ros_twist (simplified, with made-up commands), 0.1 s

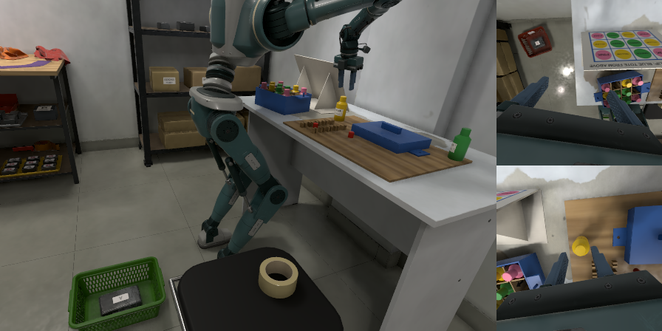R 444 -147 908, 20 5 -98, 19 -98 -1, 44. L 482 351 1108, 1 0 -100, -26 -97 0, 110. Base. Camera -477 -1136 1119, 40 81 -43, 91 -41 7

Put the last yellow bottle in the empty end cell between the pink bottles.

right_twist: {linear: {x: -0.005, y: -0.001, z: -0.126}, angular: {x: 0.00, y: 0.00, z: 0.00}}
right_gripper: {position: 0.041}
left_twist: {linear: {x: 0.000, y: 0.000, z: 0.000}, angular: {x: 0.00, y: 0.00, z: 0.00}}
left_gripper: {position: 0.110}
cmd_vel: {linear: {x: 0.000, y: 0.000}, angular: {z: 0.00}}
